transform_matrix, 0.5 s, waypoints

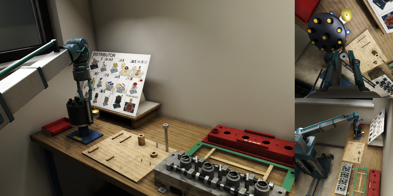R 312 -704 225, 0 1 -100, -68 -73 0, 26. Base. Camera -609 -66 587, 62 -71 -34, -77 -63 -8
matrix: 0.732 -0.681 -0.001 0.312 -0.681 -0.732 0.005 -0.704 -0.004 -0.003 -1.000 0.225; gripper: 0.026
base: 0.000 0.000 0.000

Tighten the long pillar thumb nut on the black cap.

matrix: 0.839 0.544 -0.003 0.312 0.544 -0.839 -0.001 -0.704 -0.003 0.000 -1.000 0.228; gripper: 0.030
base: -0.001 0.000 0.000
